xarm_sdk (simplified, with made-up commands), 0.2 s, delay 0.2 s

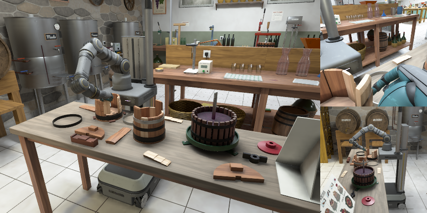R 362 96 142, -58 -43 -69, -54 84 -6, 18, tips 14 18 105, 14 59 105, 6 38 53. Base. Camera 1226 787 514, -86 -37 -36, -39 92 0
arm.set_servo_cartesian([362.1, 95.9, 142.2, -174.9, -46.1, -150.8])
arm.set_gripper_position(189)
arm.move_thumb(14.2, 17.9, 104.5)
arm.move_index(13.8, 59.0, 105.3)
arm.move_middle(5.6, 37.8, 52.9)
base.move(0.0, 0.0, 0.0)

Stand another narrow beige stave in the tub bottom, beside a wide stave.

arm.set_servo_cartesian([352.8, 101.8, 138.0, -179.0, -49.7, -144.7])
arm.set_gripper_position(28)
arm.move_thumb(14.2, 34.9, 100.6)
arm.move_index(15.4, 42.6, 100.5)
arm.move_middle(5.6, 37.8, 52.8)
base.move(-0.1, 0.1, 0.0)
